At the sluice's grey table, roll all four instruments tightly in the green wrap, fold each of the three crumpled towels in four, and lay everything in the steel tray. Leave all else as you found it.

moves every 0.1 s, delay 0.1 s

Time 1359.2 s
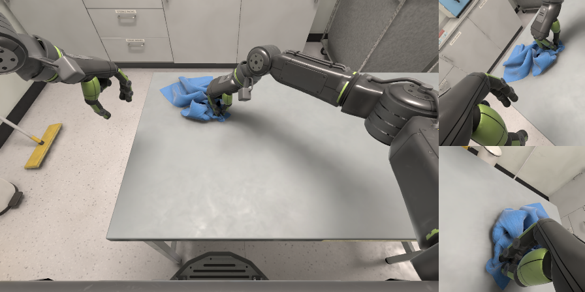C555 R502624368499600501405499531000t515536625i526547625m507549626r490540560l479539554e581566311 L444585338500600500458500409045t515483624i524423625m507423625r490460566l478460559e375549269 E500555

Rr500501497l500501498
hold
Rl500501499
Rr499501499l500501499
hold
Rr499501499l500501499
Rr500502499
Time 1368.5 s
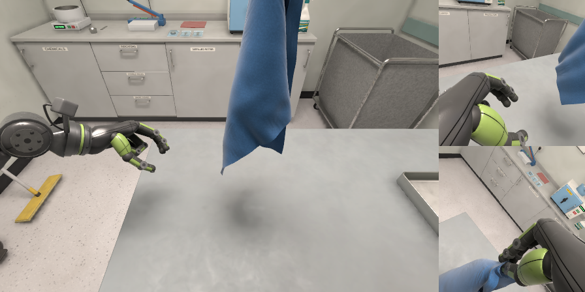C542 R520492339500600500466500594000t515538625i526547625m507549627r490543556l478542551e575494283 L468586336572568485477502403045t515483624i524423625m507423625r490460566l478460559e375561264 E500542

L513498499496497487500
L511499499497497489500
L509499499498498492500
L506498499499499495500
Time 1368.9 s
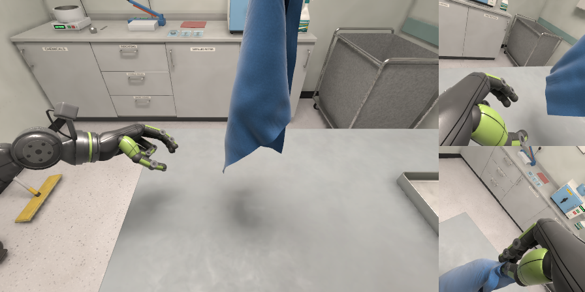C542 R520492339500600500466500594000t515538625i526547625m507549627r490543556l478542551e575494283 L473585336584553485482500402045t515483624i524423625m507423625r490460566l478460559e375563264 E500542

hold
hold
L501499499
hold
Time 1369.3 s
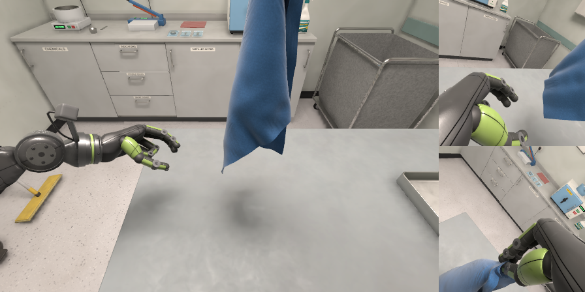C542 R520492339500600500466500594000t515538625i526547625m507549627r490543556l478542551e575494283 L474585336585550485482500402045t515483624i524423625m507423625r490460566l478460559e375564265 E500542

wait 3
R503499499500502500500 L503499498
R504499499500504500500 L505499498500499500500e500495502
R507500500500506500500 L508499497500497499500
R509501501500509500500 L510499496500496499500
R511501501500512500500 L512499496500496499500
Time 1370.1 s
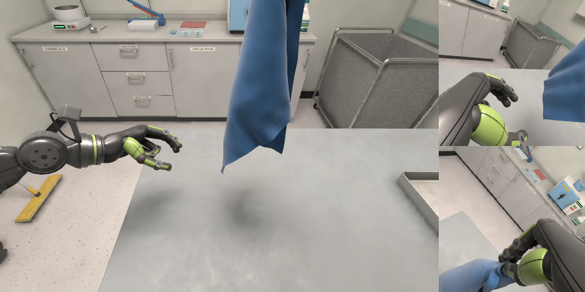C542 R521492340500600500471500596000t515538625i526547625m507549627r490543556l478542551e575494283 L476585335586549487484500401045t515483624i524423625m507423625r490460566l478460559e376563265 E500542

R512501501500514500500 L514499496500496499500
R512501502500515500500 L515500495500495499500
R512501502500514500500 L516499495500495498500
R512501501500514500500e501496495 L516499495500495498500
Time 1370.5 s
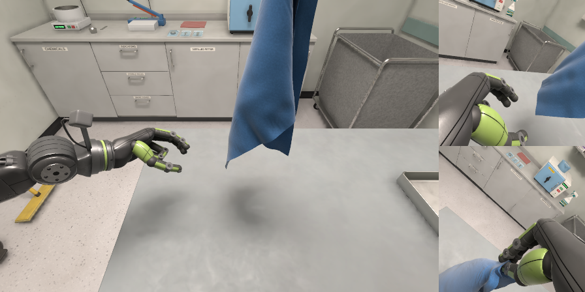C542 R525493341500600500491500600000t515538625i526547625m507549627r490543556l478542551e575493282 L481585334587548492491500400045t515483624i524423625m507423625r490460566l478460559e376563267 E500542

R513502501500515500500e501496495 L515499495500495499500
R513502501500515500500e499497497 L515499495501495499500
R512501502500515500500 L515499495501495498500
R512501502500514500500 L516499495500495498500
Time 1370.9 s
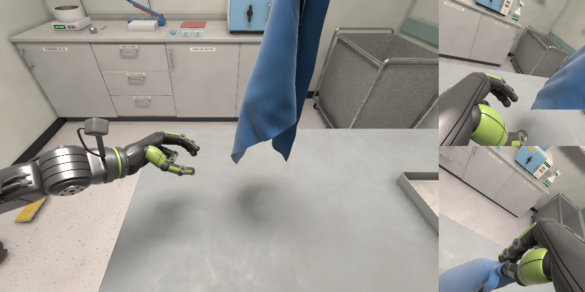C542 R530494342500600500513500599000t515538625i526547625m507549627r490543556l478542551e576492280 L487585333589546499498501400045t515483624i524423625m507423625r490460566l478460559e379568271 E500542

R512502502500514500500 L515499496500495498500
R513502502500515500500 L515499496500495499500
R512501502500515500500 L515500495500495499500
R512501501500514500500e494496496 L516500495500495498500
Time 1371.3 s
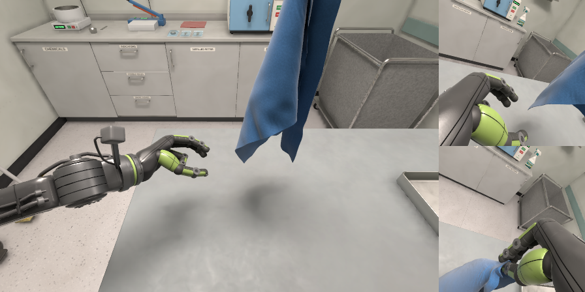C542 R535495344500600500534500594000t515538625i526547625m507549627r490543556l478542551e575492280 L494585331590544506506501400045t515483624i524423625m507423625r490460566l478460559e383575275 E500542

R512501501500514500500e494494493 L515499495500495498500
R512501501500515500500e493496496 L515499495501495499500
R512501502500515500500e493499501 L515499495501495499500
R512502503500514500500e493500503 L516499495500495498500
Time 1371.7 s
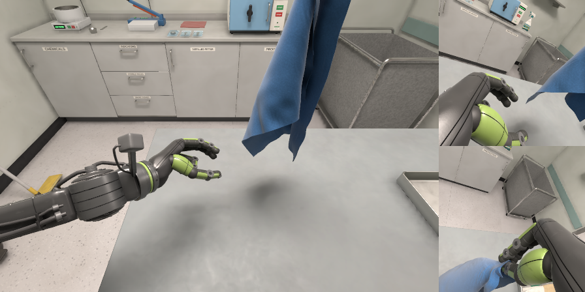C542 R540496345500600500554500584000t515538625i526547625m507549627r490543556l478542551e572490278 L500585330590542513513501401045t515483624i524423625m507423625r490460566l478460559e389582280 E500542

R512502502499514500500e493500503 L515499496500495498500
R513502502499515500500e492500503 L515499495500495499500
R512501502500515500500e491499500 L515500495500495499500
R512502501500514500500e489498498 L515500495500495498500
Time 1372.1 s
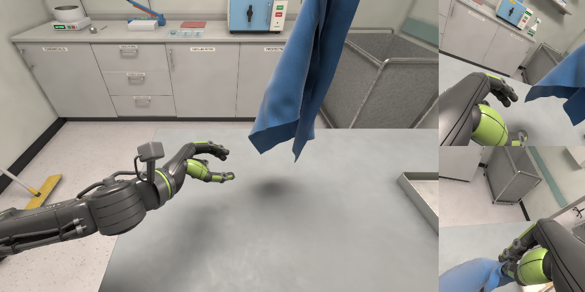C542 R545497346500600500571500570000t515538625i526547625m507549627r490543556l478542551e569490279 L506585328590539520521501402045t515483624i524423625m507423625r490460566l478460559e397589284 E500542

R511501501500514500500e487497497 L516499495500495498500
R511501501500515500500e485497498 L516499494501495499500
R511501502500515500500e484498500 L515499495501495499500
R512502502500514500500e483500501 L514500496500495499500
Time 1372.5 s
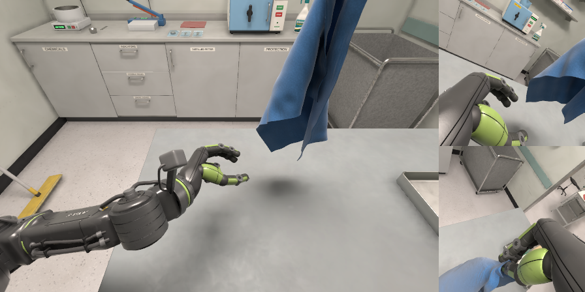C542 R550498348500600500585500553000t515538625i526547625m507549627r490543556l478542551e564489278 L513585327589537527528501404045t515483624i524423625m507423625r490460566l478460559e407595289 E500542

R511501502500514500500e482501502 L514500496500496498500
R510500501500513500500e481502503 L513500495500496498500
R508500501500511500500e483504504 L511499496500496499500
R506501500501507499500e490503503 L508499497
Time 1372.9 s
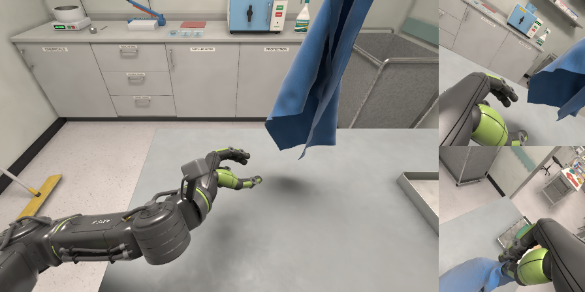C542 R554499349500600499593501536000t515538625i526547625m507549627r490543556l478542551e556489278 L518585326588535532534500406045t515483624i524423625m507423625r490460566l478460559e417600291 E500542

R504501499501504499500e497501501 L505499498500499500500
L503499498
R501499498500501500500
hold
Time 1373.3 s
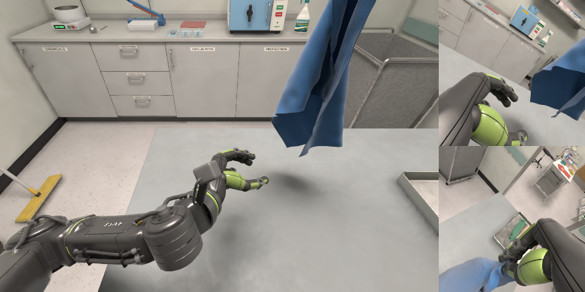C542 R557500349500600500596500526000t515538625i526547625m507549627r490543556l478542551e554489279 L521585325587535535537500407045t515483624i524423625m507423625r490460566l478460559e421602293 E500542

hold
hold
hold
L499499499
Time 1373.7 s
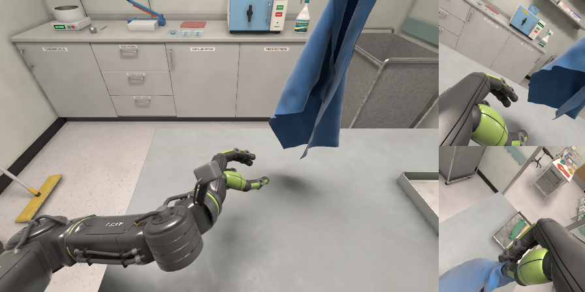C542 R557500349500600500597500526000t515538625i526547625m507549627r490543556l478542551e554489279 L521585325587535535537500407045t515483624i524423625m507423625r490460566l478460559e421602293 E500542

hold
L499499499
hold
hold
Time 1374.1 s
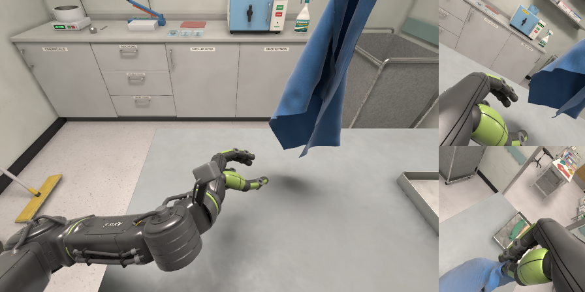C542 R557500349500600500597500526000t515538625i526547625m507549627r490543556l478542551e554489279 L521585325587535535537500407045t515483624i524423625m507423625r490460566l478460559e421601292 E500542

hold
hold
hold
hold
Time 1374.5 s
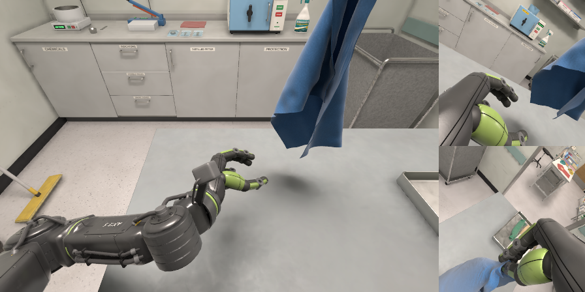C542 R557500349500600500597500526000t515538625i526547625m507549627r490543556l478542551e554489279 L521585325587535535537500407045t515483624i524423625m507423625r490460566l478460559e421601292 E500542

hold
hold
hold
hold
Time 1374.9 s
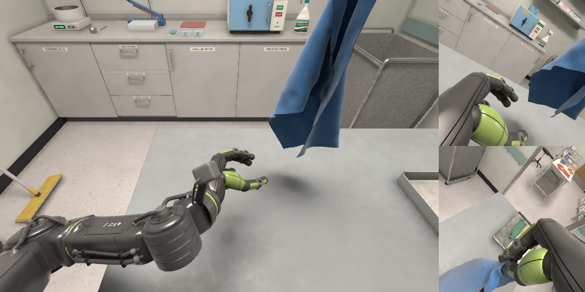C542 R557500349500600500597500526000t515538625i526547625m507549627r490543556l478542551e554489279 L521585325587535535537500407045t515483624i524423625m507423625r490460566l478460559e421601292 E500542

hold
hold
hold
hold
